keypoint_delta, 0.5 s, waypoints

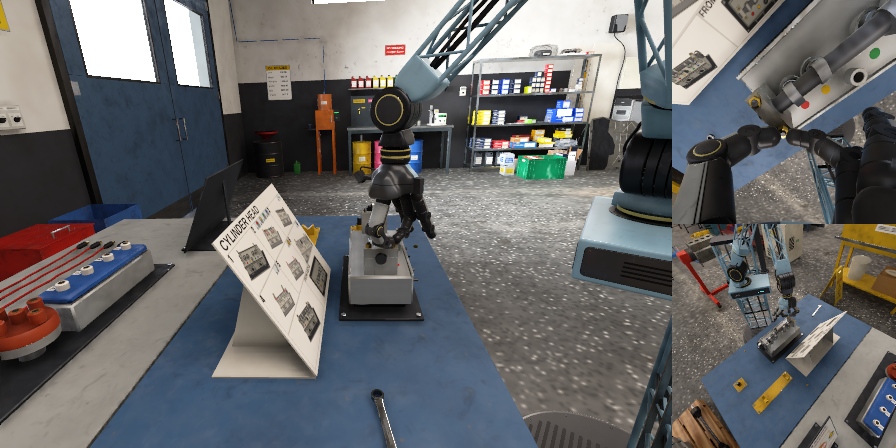R 115 293 697, 0 100 0, 71 0 70, 6, tips 0 -16 158, 30 108 170, 0 13 160, -30 108 170. Base. Camera 465, -1 33 94, 100 3 0

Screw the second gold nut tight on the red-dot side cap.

R499501500500500522503500478t500503499i500500500m500497498r500506495 B500500500
